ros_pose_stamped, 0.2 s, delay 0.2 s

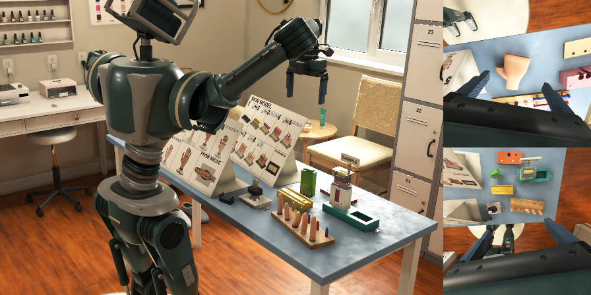R 405 -311 427, 0 0 -100, 0 -100 0, 110. L 460 560 156, 0 0 -100, 51 86 0, 110. Base. Camera -845 -1178 806, 67 66 -35, 70 -71 1
right_pose: {position: {x: 0.4049, y: -0.3106, z: 0.4273}, orientation: {x: -1.000, y: 0.000, z: 0.000, w: 0.000}}
right_gripper: {position: 0.1100}
left_pose: {position: {x: 0.4600, y: 0.5600, z: 0.1561}, orientation: {x: 0.266, y: 0.964, z: 0.000, w: 0.002}}
left_gripper: {position: 0.1098}
base: {forward: 0.0000, left: 0.0000, turn_left: 0.000}

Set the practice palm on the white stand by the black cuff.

left_pose: {position: {x: 0.4513, y: 0.5634, z: 0.1485}, orientation: {x: 0.256, y: 0.967, z: -0.002, w: 0.001}}
base: {forward: -0.0001, left: -0.0001, turn_left: 0.000}
